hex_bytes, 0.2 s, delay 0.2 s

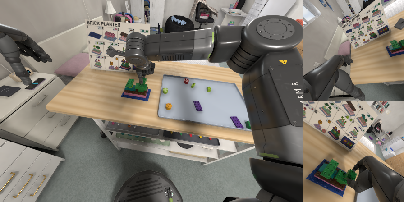R -32 337 423, 1 100 0, 20 0 98, 13, tips 18 28 124, 16 67 125, 6 45 63, -10 43 56, -22 42 51. L -335 185 270, 1 100 0, 20 0 -98, 96, tips 15 12 123, 21 -106 124, 4 -106 125, -13 -107 122, -28 -104 102. Base. Head -11 40. Camera 447, 3 77 64, 100 -4 0

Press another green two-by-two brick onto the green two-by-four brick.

8077FB804800800800FFF800800800800800800800800800800800800800800800800800800800800800000800800800800800800800800800800800800800800800800800800800800
